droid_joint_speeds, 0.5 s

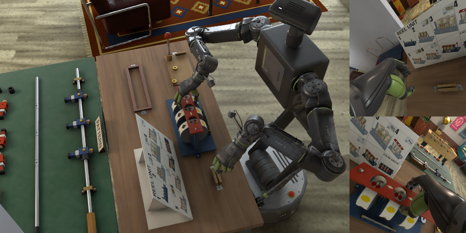R joints 70 35 -68 122 43 -99 83, 462 -85 1017, 1 10 -99, 99 -12 0, 52, tips 15 14 124, 23 81 125, 6 81 126, -10 43 56, -22 42 51. L joints 74 70 -59 121 61 -87 59, 470 316 1080, 1 -1 -100, -98 -21 -1, 34, tips 15 -23 124, 24 -72 125, 7 -71 126, -10 -40 66, -21 -39 60. Torso joints 457. Base. Camera 884 1036 2392, -19 -60 -77, -94 35 -4

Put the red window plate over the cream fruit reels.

[-0.05, 0.01, -0.03, -0.01, -0.06, 0.04, 0.00, 0.61, 0.000, 0.000, 0.000, 0.000, 0.000, 0.000, 0.000, 0.000, 0.000, 0.000, 0.000, 0.000, 0.000, 0.000, 0.000, 0.00, 0.00, 0.00, 0.00, 0.00, 0.00, 0.00, 0.65, 0.000, 0.000, 0.000, 0.000, 0.000, 0.000, 0.000, 0.000, 0.000, 0.000, 0.000, 0.000, 0.000, 0.000, 0.000, 0.000, 0.000, 0.000, 0.000]
